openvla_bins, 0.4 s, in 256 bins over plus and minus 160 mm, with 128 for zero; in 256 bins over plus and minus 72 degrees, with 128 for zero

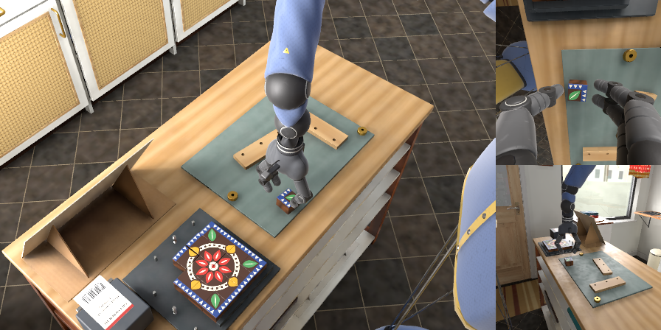R 89 67 1337, -2 61 79, -69 -58 43, 52, tips 0 -38 177, 15 37 178, -15 37 178. Base. Camera 1189, 1 -61 -79

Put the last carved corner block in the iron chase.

140 126 144 128 128 128 87 128 128 128 128 128 128 128 128 128 128 128 128
